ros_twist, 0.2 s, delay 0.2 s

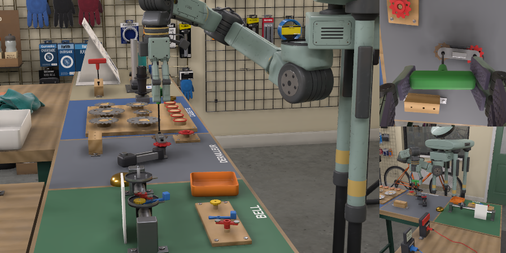R 608 73 156, 0 0 -100, -36 93 0, 73. Base. Camera 309 1680 452, 13 -96 -23, -99 -13 -1

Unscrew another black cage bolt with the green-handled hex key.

twist: {linear: {x: -0.003, y: 0.001, z: 0.003}, angular: {x: -0.01, y: 0.00, z: -2.21}}
gripper: {position: 0.064}
cmd_vel: {linear: {x: 0.000, y: 0.000}, angular: {z: 0.00}}
